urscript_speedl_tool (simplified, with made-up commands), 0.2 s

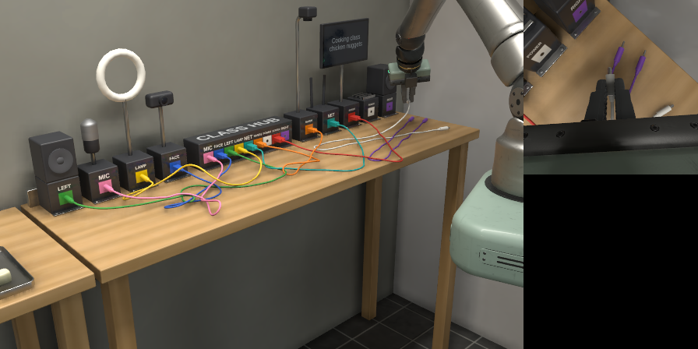R 420 409 1708, 13 87 47, 99 -11 -7, 9. Camera 497, -1 35 94, 100 3 0

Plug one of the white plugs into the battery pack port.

speedl(in_tool([0.007, -0.032, 0.002, 0.31, 0.08, -0.67]), a=5)
rq_move(255)
